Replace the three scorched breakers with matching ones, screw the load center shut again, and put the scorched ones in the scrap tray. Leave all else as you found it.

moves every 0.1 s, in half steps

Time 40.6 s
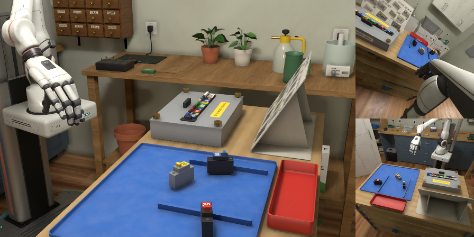C521 R402618568500600499583500444136t521485675i530648677m506649678r482650673l460647646e353518677

hold
R500494500
R500484500e500484500
R500468500e500466500
R500454500e500456500
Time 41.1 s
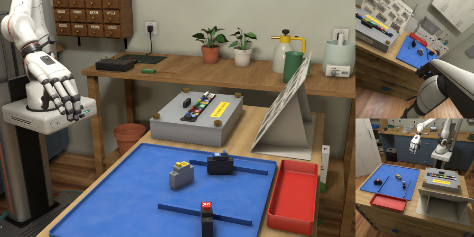C521 R402613567500600499583500444136t521485675i530648677m506649678r482650673l460647646e353515677

R499446503e500456504
R499448503e500458504
R500456500e500460500
R500460500e501460497
R500460500e499458498
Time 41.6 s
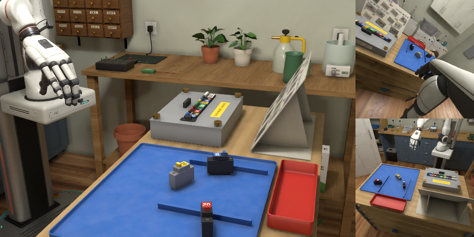C521 R402600568500600499583500444136t521485675i530648677m506649678r482650673l460647646e353503678

R500458500e500458500
R500458500e500460500
R498462501e500460500
R498474501e502460495
R500488500e502476495
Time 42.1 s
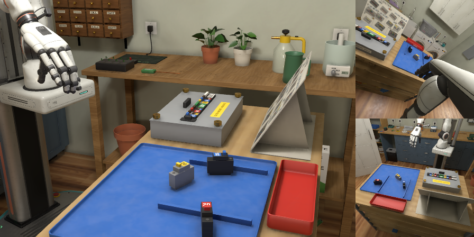C521 R402591567500600499583500444136t521484675i530648677m506649678r482650673l460647646e353492677

hold
hold
hold
hold
B501500500
B507501504
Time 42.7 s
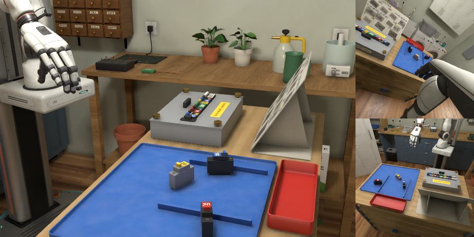C521 R402591567500600499583500444136t521484675i530648677m506649678r482650673l460647646e353491677

B519503512
B532506520
B544508526
B552510531
B557511535
